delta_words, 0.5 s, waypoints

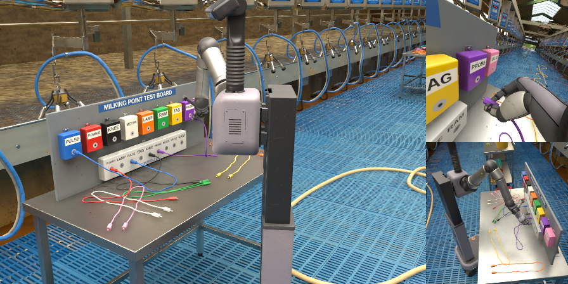R -91 522 2087, -46 78 42, 54 -13 83, 3, tips 16 28 104, 13 49 105, 5 38 53, -8 36 47. Base. Camera 1530, 0 30 95, 100 0 0

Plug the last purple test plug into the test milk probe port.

R left 2 down 4 away 74 tipnear 7 cw 5 tipleft 4 close 3t499523490i505476488m500500500r500499500
